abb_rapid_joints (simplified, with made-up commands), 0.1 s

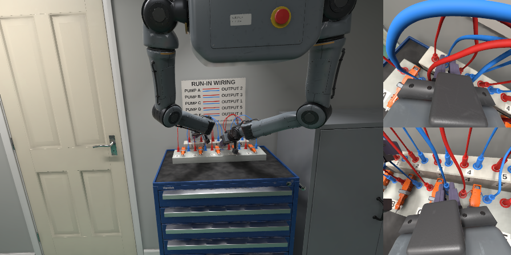R joints 7 9 -45 75 13 -22 18, 529 -4 83, 76 30 -57, 36 -93 -1, 13. L joints 17 8 -49 67 45 -41 32, 603 168 118, 76 29 -58, 36 -93 1, 13. Torso joints 780. Base. Camera -602 157 463, 97 2 -23, 1 -100 -5
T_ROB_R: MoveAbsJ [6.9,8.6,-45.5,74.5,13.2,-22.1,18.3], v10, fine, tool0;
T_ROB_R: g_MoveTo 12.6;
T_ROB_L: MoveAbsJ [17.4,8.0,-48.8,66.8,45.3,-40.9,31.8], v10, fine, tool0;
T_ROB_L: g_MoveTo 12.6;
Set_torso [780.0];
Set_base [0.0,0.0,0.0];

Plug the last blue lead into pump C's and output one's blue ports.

T_ROB_R: MoveAbsJ [7.2,8.0,-45.4,71.7,12.7,-20.6,18.6], v150, fine, tool0;
T_ROB_R: g_MoveTo 0.0;
T_ROB_L: MoveAbsJ [17.4,7.0,-48.3,63.6,44.0,-39.1,33.3], v150, fine, tool0;
T_ROB_L: g_MoveTo 0.3;
Set_base [-0.1,0.2,0.0];
